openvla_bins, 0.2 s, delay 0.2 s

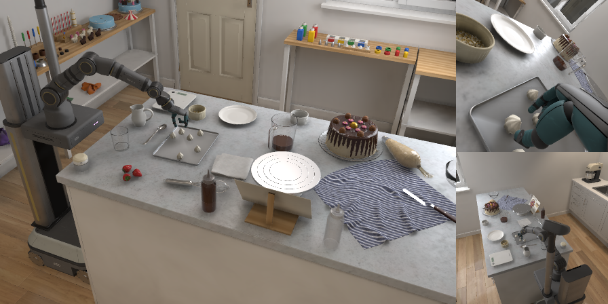R -228 -130 2135, -1 82 57, 100 6 -6, 21, tips 13 16 105, 13 63 106, 5 37 62. Base. Camera 1162, 1 -82 -57

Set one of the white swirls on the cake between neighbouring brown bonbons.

129 141 139 128 128 128 66 128 128 128 128 128 128 128 128 128 128 128 128
